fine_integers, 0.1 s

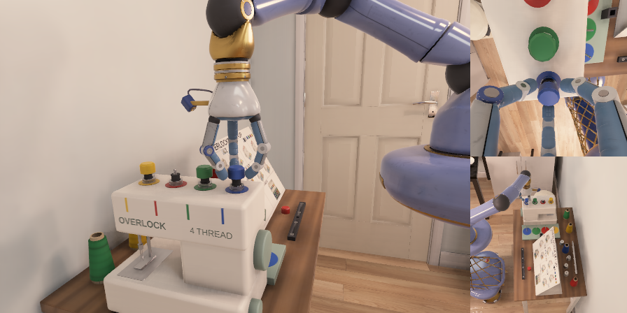R 492 284 278, 1 0 -100, -59 -81 0, 35, tips 0 -26 147, 22 13 146, -22 13 147. Base. Camera 325 742 414, 33 -91 -23, -94 -33 -4
49191,28379,27817,29844,-9749,95,3534,0,-2562,14672,2218,1289,14636,-2244,1259,14651,0,0,0

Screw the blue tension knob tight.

49158,28389,27786,29608,-10432,94,2628,0,-2039,14672,1806,1082,14635,-1832,1053,14651,1,4,0
